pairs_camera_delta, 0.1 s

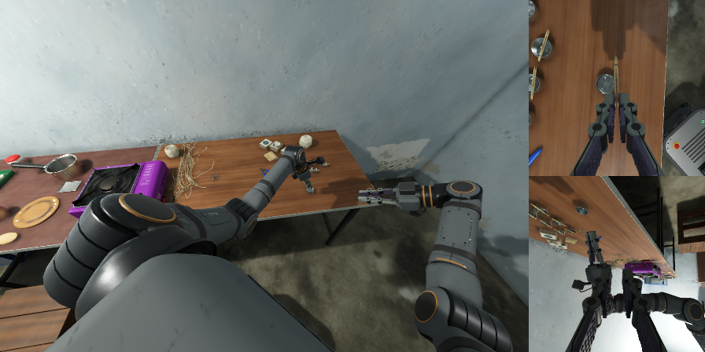R 352 71 617, -73 8 68, -42 73 -54, 14. L 208 38 835, 42 52 74, 22 74 -64, 4. Camera 760, 0 -64 -77

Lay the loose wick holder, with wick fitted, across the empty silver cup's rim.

R: position x=+0 y=+0 z=+0 | L: position x=-4 y=+8 z=+31 rotation rx=-0.1 ry=-6.4 rz=-1.1 grip=-4
